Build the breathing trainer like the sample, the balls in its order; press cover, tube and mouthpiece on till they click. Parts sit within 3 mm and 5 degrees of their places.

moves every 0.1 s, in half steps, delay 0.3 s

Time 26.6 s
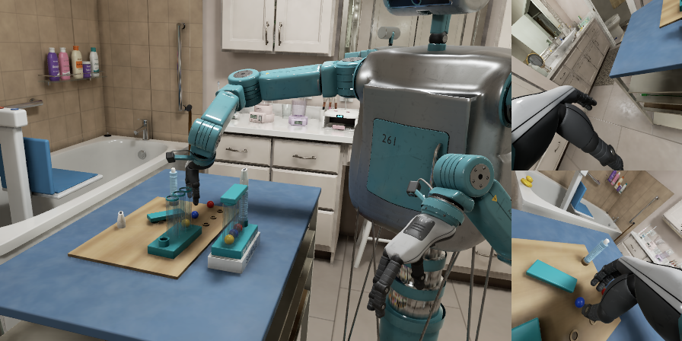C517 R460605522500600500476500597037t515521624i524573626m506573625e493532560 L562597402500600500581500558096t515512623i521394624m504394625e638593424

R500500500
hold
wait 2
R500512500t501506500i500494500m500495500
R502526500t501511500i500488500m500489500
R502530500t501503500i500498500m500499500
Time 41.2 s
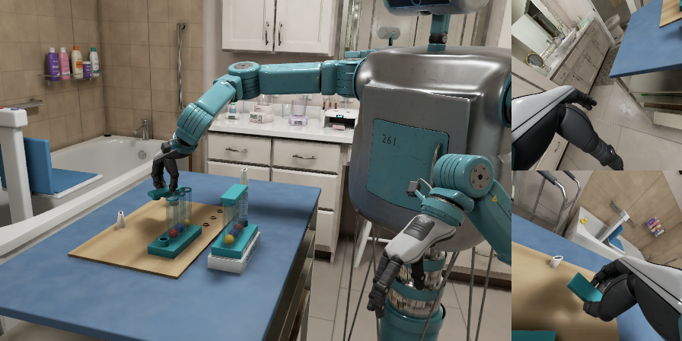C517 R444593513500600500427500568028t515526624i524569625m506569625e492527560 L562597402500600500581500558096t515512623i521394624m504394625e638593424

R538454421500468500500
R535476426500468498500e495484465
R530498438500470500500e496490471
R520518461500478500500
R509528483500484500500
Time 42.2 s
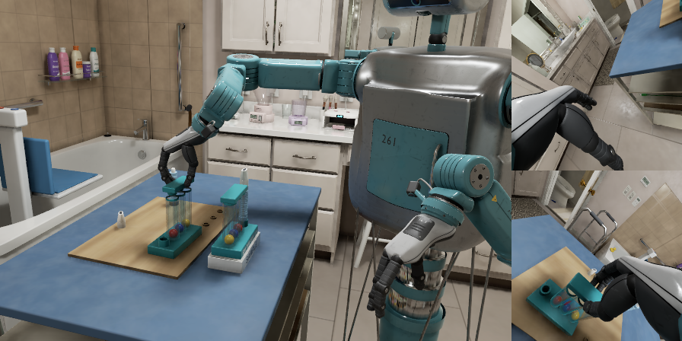C517 R456580488500600500405500530028t515526624i524569625m506569625e491520552 L562597402500600500581500558096t515512623i521394624m504394625e638593424

R500512502504502503500
R500514500
R500516500
R500522500
R500526500
R502530500500500498500
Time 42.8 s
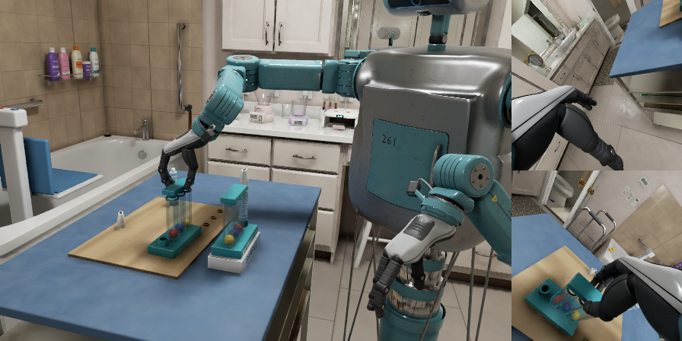C517 R456582488499600502405498531028t515526624i524569625m506569625e491521551 L562597402500600500581500558096t515512623i521394624m504394625e638593424

R502542500501500496500
R502540500
R502538500
hold
hold
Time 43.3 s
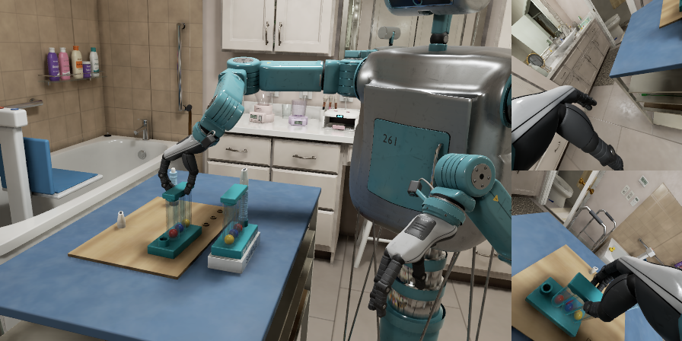C517 R456585488498600501405498532028t515526623i524569625m506569624e491523551 L562597402500600500581500558096t515512623i521394624m504394625e638593424

R502522502t502515497i499493499m500493499
R502508502t500501500i500500501m500499500
R502504500502498498500t500499500i500501500m500501500
R502502500t500499500i500501500m500501500
R502498500t500499500i500502500m500502500
R502494500t500498500i500502500m500502500
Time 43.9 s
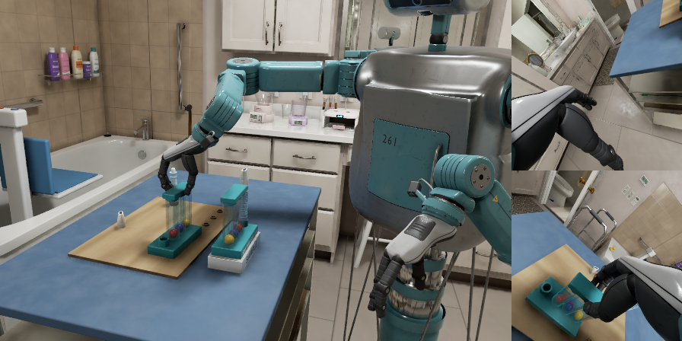C517 R456585488499600502405498531029t515525624i524569625m506569624e491523551 L562597402500600500581500558096t515512623i521394624m504394625e638593424

R499476504t500494500i500506500m500506500e501482506
R496456512498498500500m500505501
R490450539498496500500i500503500m500503501
R484456566500496500500
R479468588500494500500
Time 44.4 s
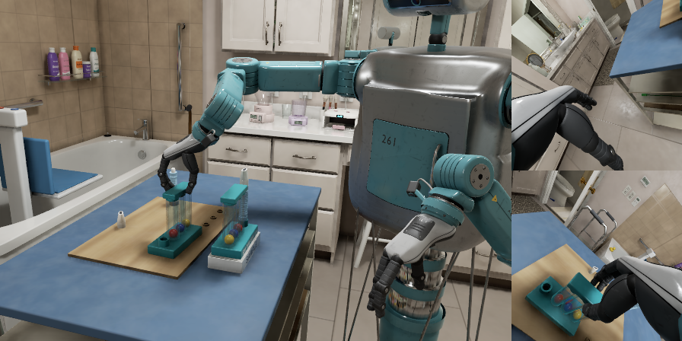C517 R456583488499600502405498531036t515521624i524573625m506573624e491522551 L562597402500600500581500558096t515512623i521394624m504394625e638593424

R477478598500494498500
R476490604498494498500
R474498603498494500500m500501500e539500587
R474506603500496500500
R475512601500496500500
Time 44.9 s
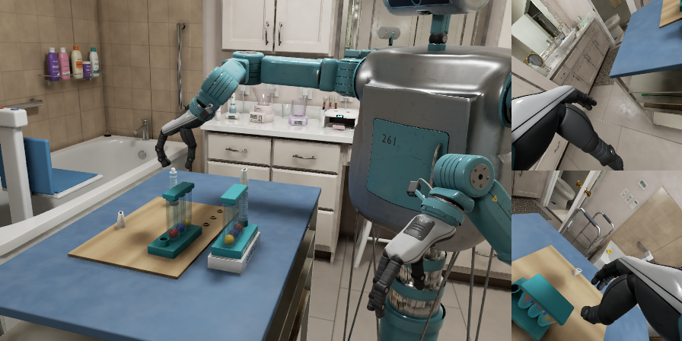C517 R452573506499600501404499526044t515517624i524576625m506576625e495518570 L562597402500600500581500558096t515512623i521394624m504394625e638593424

R475520599500494500500
R477526596500494500500
R482536580498494498500
R485542560
R491544535500496500500
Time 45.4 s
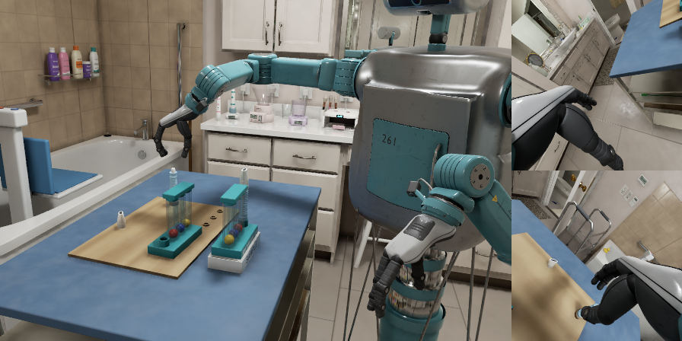C517 R445575533500600501402499521044t515517624i524576625m506577625e506520591 L562597402500600500581500558096t515512623i521394624m504394625e638593424

R498538514
R500522502
hold
R500500500
hold
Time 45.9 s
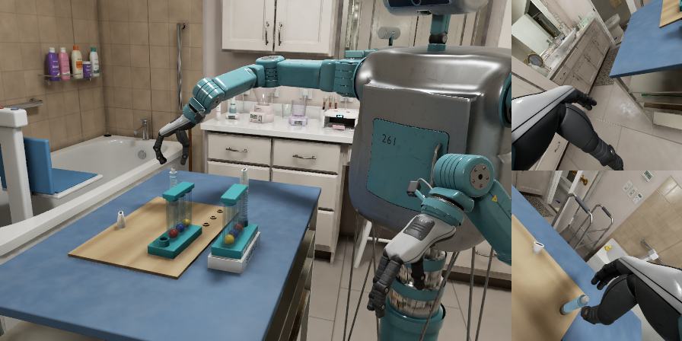C517 R441585547500600500402500517044t515517624i524576625m506577625e512522598 L562597402500600500581500558096t515512623i521394624m504394625e638593424

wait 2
R500512500t500505500i500495500m500495500
R500524500t500511500i500489500m500489500
R500530500t500511500i500489500m500488500
R500528500t500510500i500489500m500489500
R500520500t500507500i500496500m500495500
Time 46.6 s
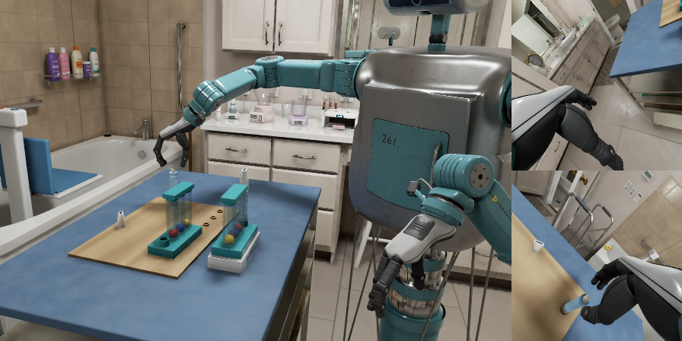C517 R441587547500600500402500517043t515518624i524575625m506576625e512523598 L562597402500600500581500558096t515512623i521394624m504394625e638593424

R500514500t500502500i500496500m500496500
R500508502t500498500i500499500m500499500
Rt501502499i499497499m500498499
Rt501507498i499497499m500497498
Rt501508498
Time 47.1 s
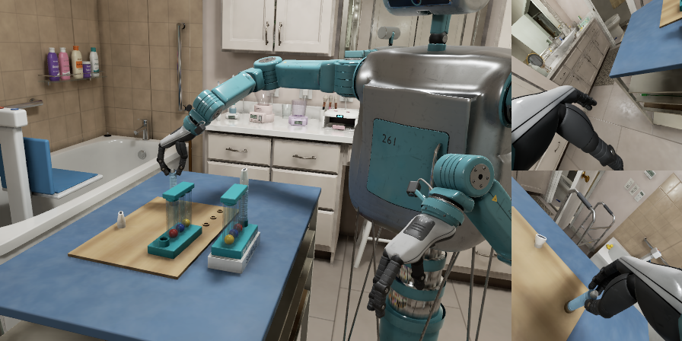C517 R441593547500600500402500517017t515530624i524563625m506563625e511524597 L562597402500600500581500558096t515512623i521394624m504394625e638593424

Rt501508498i500497499m500497499
Ri500496499
hold
Ri499496499
R500496498m500496499
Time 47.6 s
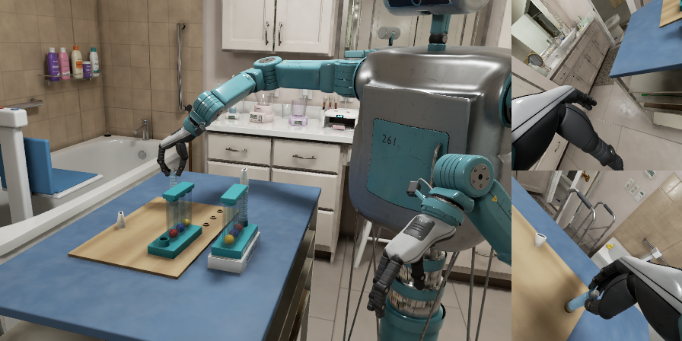C517 R441593547500600500402500517015t515531623i524562625m506561625e511524597 L562597402500600500581500558096t515512623i521394624m504394625e638593424

R500476498
R501454492
R502438472
R506432448
R507432426e469480467
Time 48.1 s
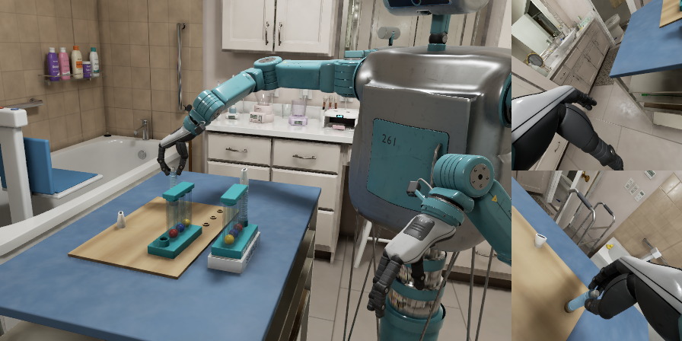C517 R441591547500600500402500517015t515531623i524561625m506561625e511523597 L562597402500600500581500558096t515512623i521394624m504394625e638593424

R509436416
R510440410
R510446408
R508448406500498500500
R508450404
